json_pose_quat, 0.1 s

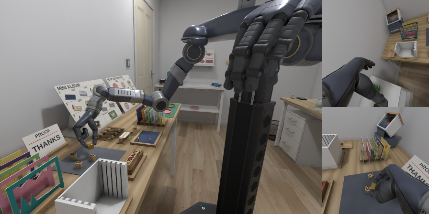R 578 -247 69, -11 48 -87, 98 21 0, 8, tips 15 30 124, 15 61 125, 7 44 65, -10 41 58, -21 40 52. L 395 261 359, 0 0 -100, -100 0 0, 96, tips 15 12 123, 21 -106 124, 4 -106 125, -13 -107 122, -28 -104 102. Base. Camera 666 400 384, -53 -81 -26, -84 55 2
{"right": {"position": [0.578, -0.247, 0.069], "rotation": [0.200, -0.608, -0.751, -0.160], "gripper": 0.008, "thumb": [0.015, 0.030, 0.124], "index": [0.015, 0.061, 0.125], "middle": [0.007, 0.044, 0.065], "ring": [-0.010, 0.041, 0.058], "little": [-0.021, 0.040, 0.052]}, "left": {"position": [0.395, 0.261, 0.359], "rotation": [0.002, 0.707, -0.707, -0.001], "gripper": 0.096, "thumb": [0.015, 0.012, 0.123], "index": [0.021, -0.106, 0.124], "middle": [0.004, -0.106, 0.125], "ring": [-0.013, -0.107, 0.122], "little": [-0.028, -0.104, 0.102]}, "base": [0.000, 0.000, 0.000]}

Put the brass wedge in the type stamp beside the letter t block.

{"right": {"position": [0.546, -0.225, 0.077], "rotation": [0.182, -0.687, -0.680, -0.181], "gripper": 0.000, "thumb": [0.017, 0.047, 0.118], "index": [0.018, 0.046, 0.119], "middle": [0.007, 0.045, 0.063], "ring": [-0.011, 0.042, 0.057]}}
